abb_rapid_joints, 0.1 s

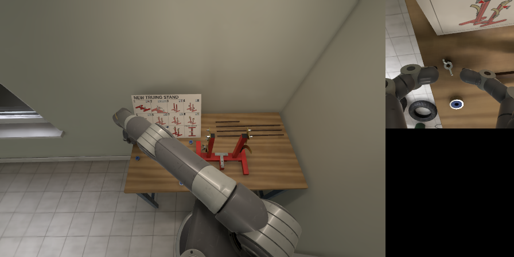R joints -63 86 -12 41 -3 64 123, 431 627 27, -1 0 -100, 6 -100 0, 29, tips 0 -28 158, 30 125 157, 0 25 160, -30 125 157. Torso joints 975. Base. Camera 9 173 981, 54 12 -83, 22 -98 0
MoveAbsJ [-63.5,85.7,-11.8,40.8,-2.6,64.3,123.0], vmax, fine, tool0;
g_MoveTo 29.3;
Set_thumb [0.0,-27.7,158.0];
Set_index [30.3,124.7,156.9];
Set_middle [0.0,24.9,160.2];
Set_ring [-30.3,124.6,157.1];
Set_torso [974.7];
Set_base [0.0,0.0,0.0];

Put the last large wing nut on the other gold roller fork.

MoveAbsJ [-63.2,87.9,-11.7,38.4,-2.5,64.1,123.2], vmax, fine, tool0;
g_MoveTo 22.5;
Set_thumb [0.0,-24.8,158.0];
Set_index [30.3,124.6,157.0];
Set_middle [0.0,20.0,160.2];
Set_ring [-30.3,125.3,156.7];
Set_base [0.1,0.0,0.0];
